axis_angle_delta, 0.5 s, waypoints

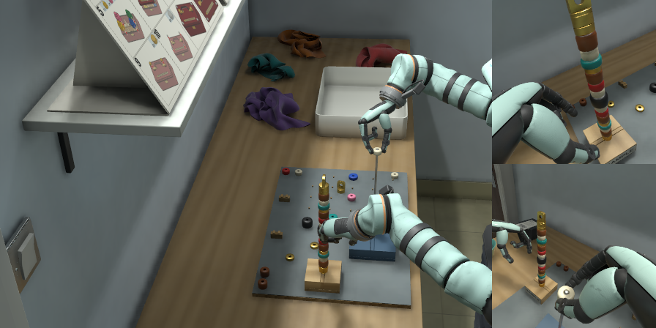R 504 0 280, -14 56 -82, 97 24 0, 8, tips 13 24 104, 14 50 105, 5 38 53. L 576 211 173, -1 -46 -89, -100 3 0, 29, tips 13 -10 104, 13 -68 105, 5 -37 62. Base. Camera 516 1463 1176, 17 -83 -54, -98 -17 -5

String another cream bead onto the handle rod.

right position: 0.0 0.0 -9.0; rotation: -0.41 0.07 -0.91 1.0; gripper: 0.0; thumb: 0.1 1.1 -0.3; index: 0.1 -1.1 -0.4; middle: 0.0 0.0 0.0
left position: 0.0 0.1 0.0; rotation: -0.65 -0.42 -0.63 0.8; thumb: 0.0 0.0 0.0; index: 0.0 0.1 0.0; middle: 0.0 0.0 -0.1
base: 0.0 0.0 0.0
